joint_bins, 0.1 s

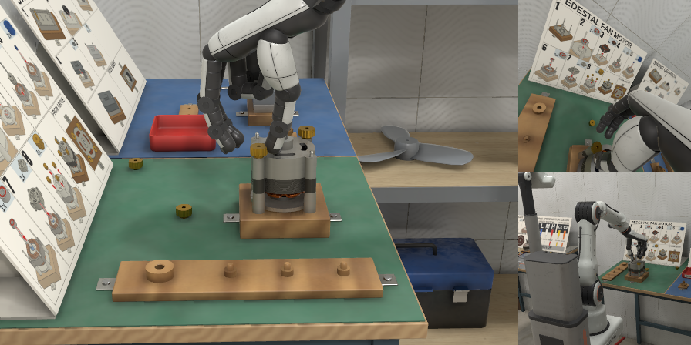R joints -7 7 106 -46 48 45, 657 8 126, -1 0 -100, 86 -51 -1, 33, tips 14 36 177, 34 90 178, 9 90 178, -14 57 94, -31 56 84. Torso joints 397. Camera 729 882 450, -9 -92 -39, -100 10 0

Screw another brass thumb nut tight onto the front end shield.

127 127 129 128 128 129 33 127 127 128 128 128 128 128 128 128 128 128 128 128 128 128 128
